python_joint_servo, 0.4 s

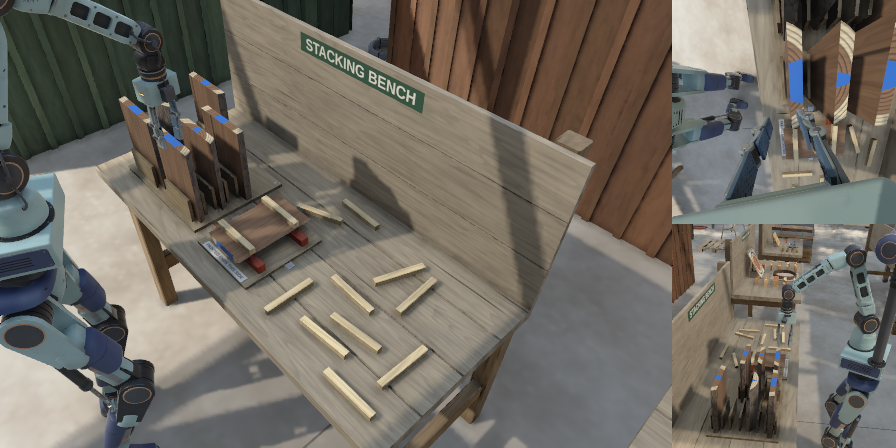R joints -37 16 -7 113 2 51 -95, 395 220 315, 1 1 -100, 83 56 1, 44. Torso joints 447. Base. Camera 425 -1076 1144, 24 68 -69, 95 -33 1
arm.servo_j([-0.647, 0.274, -0.121, 1.976, 0.043, 0.884, -1.666])
arm.gripper.move(0.044)
torso.move(0.447)
base.move(0.000, 0.000, 0.000)

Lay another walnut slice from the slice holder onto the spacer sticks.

arm.servo_j([-0.648, 0.277, -0.121, 1.974, 0.042, 0.885, -1.664])
base.move(-0.016, 0.055, -0.073)
